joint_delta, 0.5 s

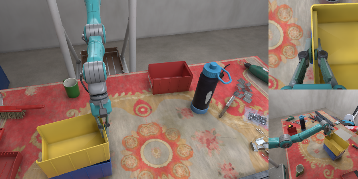R joints 3 69 37 2 -79 -10, 1228 -37 217, 45 1 -89, 11 -99 5, 3. Camera 1668 -20 853, -71 15 -69, 21 98 0

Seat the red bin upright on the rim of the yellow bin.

R500500500499500499541
